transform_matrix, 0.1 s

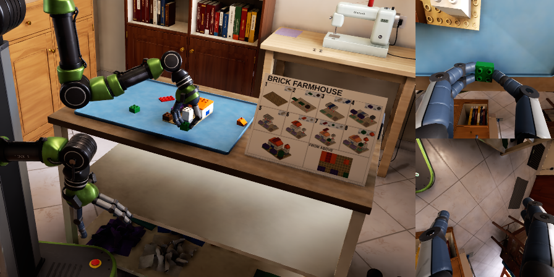R 307 -227 1, 52 -2 -86, 86 -3 52, 126, tips 0 -75 146, 12 74 147, -12 74 147. L 476 290 66, 0 0 -100, 91 -40 0, 25, tips 0 20 144, 12 -22 146, -12 -22 146. Base. Camera 586 -1149 817, -2 87 -49, 100 6 7
right matrix: 0.032 0.856 0.516 0.307 1.000 -0.026 -0.017 -0.227 -0.001 0.516 -0.856 0.001; gripper: 0.126; thumb: 0.000 -0.075 0.146; index: 0.012 0.074 0.147; middle: -0.012 0.074 0.147
left matrix: 0.404 0.915 -0.002 0.476 0.915 -0.404 -0.003 0.290 -0.003 -0.001 -1.000 0.066; gripper: 0.025; thumb: 0.000 0.020 0.144; index: 0.012 -0.022 0.146; middle: -0.012 -0.022 0.146
base: 0.000 0.000 0.000

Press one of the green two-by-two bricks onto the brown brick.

left matrix: 0.416 0.909 -0.017 0.421 0.910 -0.416 0.004 0.326 -0.003 -0.017 -1.000 0.079; gripper: 0.010; thumb: 0.000 -0.006 0.132; index: 0.012 0.002 0.137; middle: -0.012 0.003 0.136
